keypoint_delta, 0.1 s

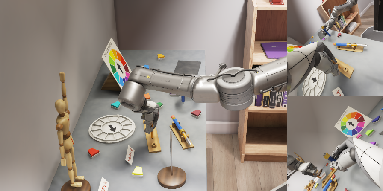R 116 922 1540, -52 -3 -85, -85 -4 53, 8, tips 16 37 134, 25 61 136, 7 61 135, -10 60 131. L -21 941 1292, 0 100 0, -43 0 -90, 0, tips 18 -41 122, 19 -60 123, 7 -48 68, -11 -46 60. Base. Camera 1025, -3 52 85, 100 5 0

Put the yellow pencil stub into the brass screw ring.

R500500500493499504507500496t496525490i497485494m500495498r500497499 L500498501501501500501501500t501491497i502509496m500500500r500500500 B500500500
